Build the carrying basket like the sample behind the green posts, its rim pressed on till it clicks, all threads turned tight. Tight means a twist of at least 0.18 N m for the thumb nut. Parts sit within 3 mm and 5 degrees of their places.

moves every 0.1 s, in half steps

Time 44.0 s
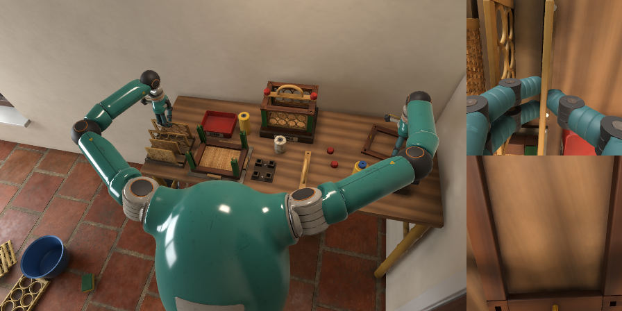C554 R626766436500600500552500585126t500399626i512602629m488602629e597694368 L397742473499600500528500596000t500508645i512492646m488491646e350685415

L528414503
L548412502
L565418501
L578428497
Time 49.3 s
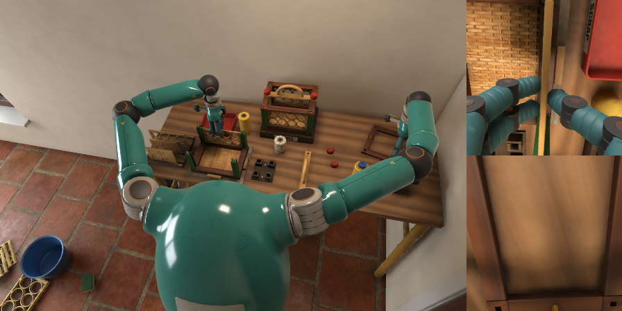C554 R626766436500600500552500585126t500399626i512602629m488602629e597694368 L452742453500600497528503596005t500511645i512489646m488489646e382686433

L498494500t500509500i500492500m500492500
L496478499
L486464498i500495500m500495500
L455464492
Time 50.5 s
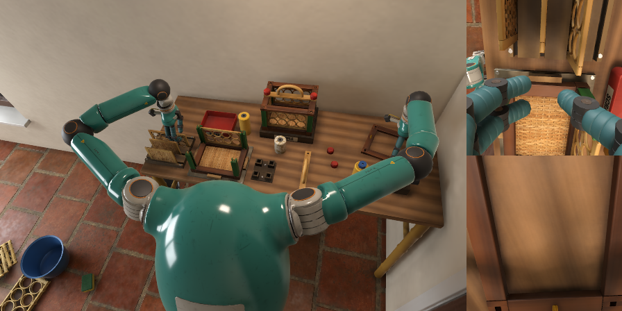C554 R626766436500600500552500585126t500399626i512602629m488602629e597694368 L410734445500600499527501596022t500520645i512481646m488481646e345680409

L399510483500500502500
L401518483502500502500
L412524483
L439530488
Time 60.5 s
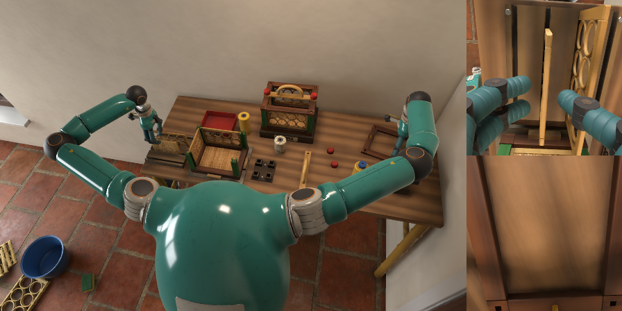C554 R626766436500600500552500585126t500399626i512602629m488602629e597694368 L388742451500600500527500596022t500520645i512481646m488481646e337679398

L502524502500502500500t500496500i500504500m500504500
L502530502t500496500i500505500m500505500
L500526500t500496500
L500516500t500496500i500505500m500505500
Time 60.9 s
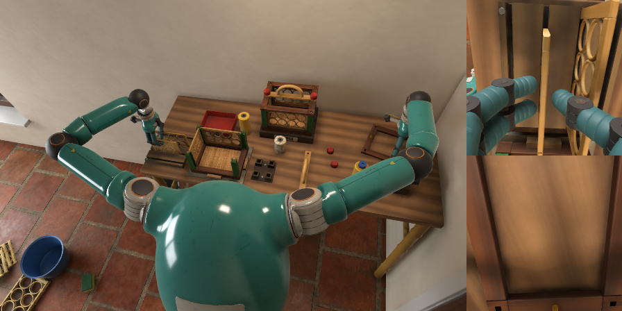C554 R626766436500600500552500585126t500399626i512602629m488602629e597694368 L388747452500600500528500596011t500515645i512487646m488487646e337681399

Lt500496500i500505500m500505500
Lt500496500i500505500m500505500
Lt500496500i500505500m500505500
Lt500499500i500501500m500501500
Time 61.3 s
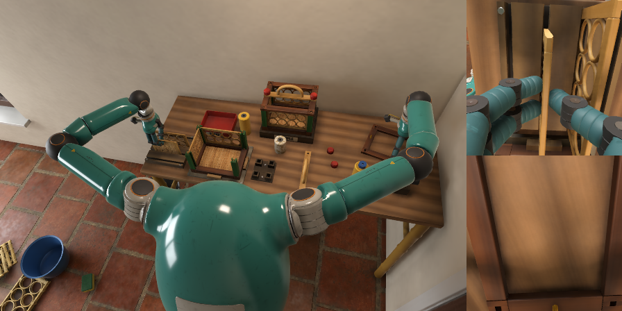C554 R626766436500600500552500585126t500399626i512602629m488602629e597694368 L388748452500600500528500596003t500511646i512491647m488491647e337681399

Lt500493496i500506497m500506497
Lt500485492i500512494m500511494
Lt500480489i500515492m500515492
hold
Li500515493
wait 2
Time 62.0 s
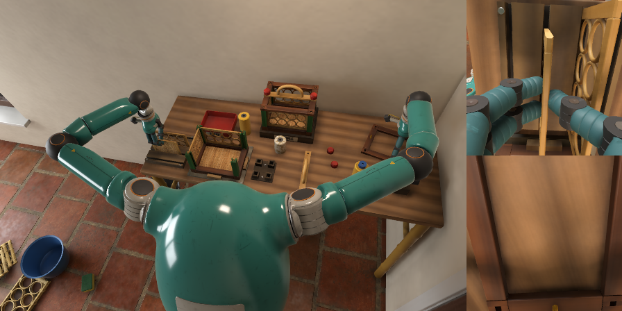C554 R626766436500600500552500585126t500399626i512602629m488602629e597694368 L388748452500600500528500596000t500510644i512493646m488493646e337681399

L500486500
L500470500502502498500
L502446500
L508424499500504500500
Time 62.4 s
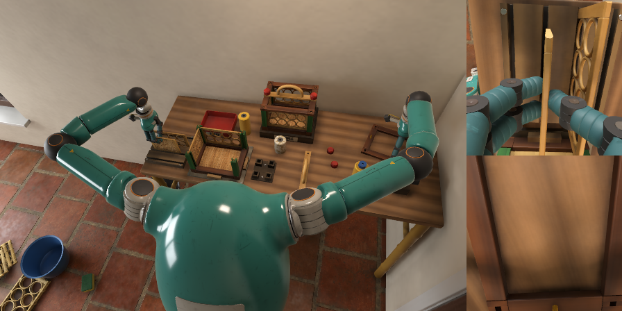C554 R626766436500600500552500585126t500399626i512602629m488602629e597694368 L389742452500600501528499596000t500510644i512493646m488493646e337679397

L521408495498510500500
L536404490498520500500e516476515
L553408487500528500500e526474527
L567418485500536500500
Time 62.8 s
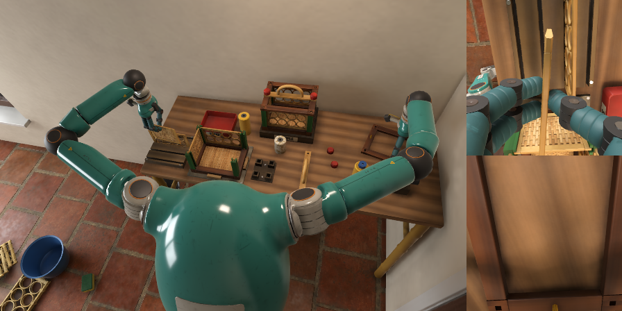C554 R626765436500600500552500585126t500399626i512602629m488602629e597694368 L396722450500600500541499591000t500510644i512493646m488493646e341674401

L580434481498544502500
L591448479498548502500
L599466476498552502500
L604480475498556502500
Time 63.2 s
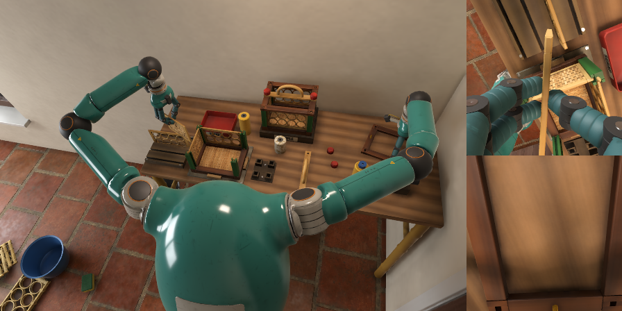C554 R626766436500600500552500585126t500399626i512602629m488602629e597694368 L414710446499600499570501571000t500510644i512493646m488493646e352672412

L606492473498558502500e572490555
L606496473500558500500e577492551
L606500473500556500500e584486545
L606500473500556502500e589476537
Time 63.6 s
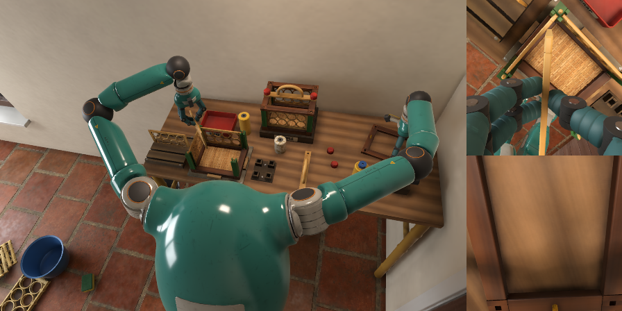C554 R626765436500600500552500585126t500399626i512602629m488602629e597694368 L437709440497600499594503535000t500510644i512493646m488493646e369670424

L606500473500558502500e594482534
L606500475500556500500e594496532
L602504475500554500500e596486520
L595506475500552500500e587480511
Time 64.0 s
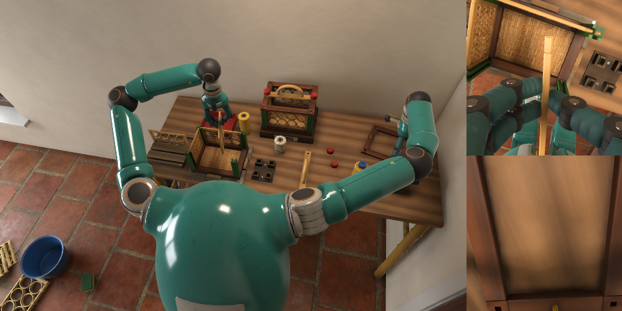C554 R626766436500600500552500585126t500399626i512602629m488602629e597694368 L460709434495600501600505494000t500510644i512493646m488493646e390666430

L574510482500540500500e572488506
L549514488500526500500
L523508494502514498500
hold
